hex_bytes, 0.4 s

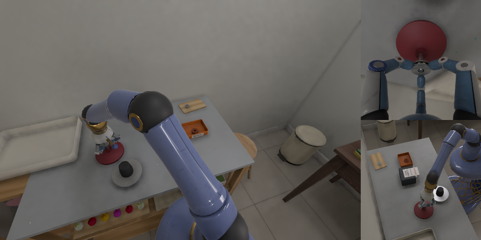R -364 623 454, -22 96 18, -91 -14 -38, 33, tips 0 -24 132, 21 14 132, -21 13 133. Base. Camera 698, 0 71 71, 100 0 0

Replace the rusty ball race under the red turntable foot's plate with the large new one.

8667CD990800800800DDE800800800800800800800800800800800800
